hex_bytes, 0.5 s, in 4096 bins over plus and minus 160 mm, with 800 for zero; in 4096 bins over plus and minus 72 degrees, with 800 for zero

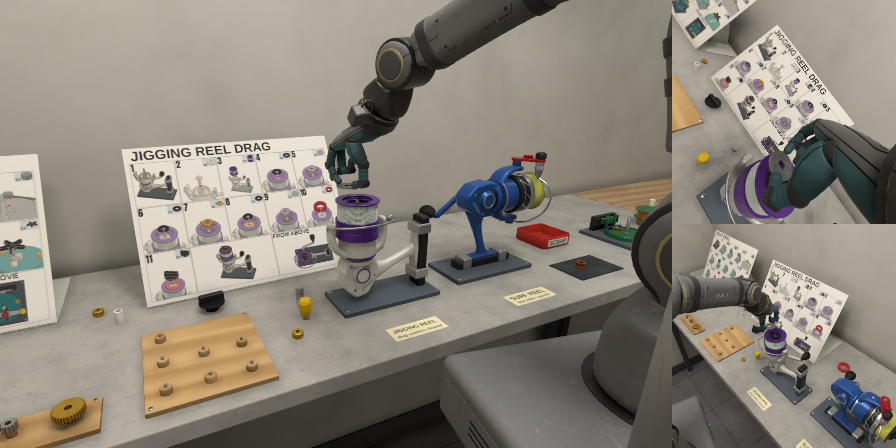R 16 170 675, -1 100 0, -62 0 79, 18, tips 14 17 91, 14 59 92, 5 36 57. Base. Camera 390, 0 33 95, 100 1 0

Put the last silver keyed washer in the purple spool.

77980B88F8017F6829D1B800800800800800800800800800800800800
